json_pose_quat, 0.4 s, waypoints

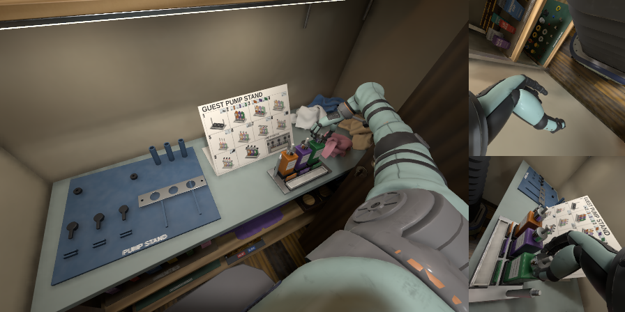R 370 -634 987, 0 0 -100, 58 82 0, 30, tips 13 17 105, 20 59 105, 5 59 106. L 24 325 612, -48 23 -85, -86 5 50, 39, tips 13 -4 104, 12 -75 105, 6 -36 62. Base. Head -31 46. Camera 75 -44 1483, 57 -36 -74, -52 -85 2
{"right": {"position": [0.370, -0.634, 0.987], "rotation": [0.000, -0.302, -0.953, -0.001], "gripper": 0.030, "thumb": [0.013, 0.017, 0.105], "index": [0.020, 0.059, 0.105], "middle": [0.005, 0.059, 0.106]}, "left": {"position": [0.024, 0.325, 0.612], "rotation": [0.105, 0.641, -0.716, -0.256], "gripper": 0.039, "thumb": [0.013, -0.004, 0.104], "index": [0.012, -0.075, 0.105], "middle": [0.006, -0.036, 0.062]}, "base": [0.000, 0.000, 0.000], "head": [-0.548, 0.803]}

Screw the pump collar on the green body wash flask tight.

{"right": {"position": [0.370, -0.634, 0.985], "rotation": [0.001, -0.411, -0.911, -0.001], "gripper": 0.013, "thumb": [0.013, 0.030, 0.102], "index": [0.020, 0.053, 0.105], "middle": [0.005, 0.051, 0.103]}}
